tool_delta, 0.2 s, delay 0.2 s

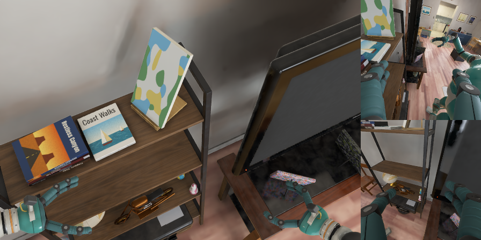R 302 1057 286, -65 42 63, 68 -5 73, 101, tips 0 -61 145, 12 58 147, -12 58 147. L -271 915 235, 88 34 33, 39 -15 -91, 126, tips 0 75 145, 12 -74 147, -12 -74 147. Camera 2235, 0 88 47, 100 0 0

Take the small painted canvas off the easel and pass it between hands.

R583500541501516509472t500512500i500481500m500481500 L500500500
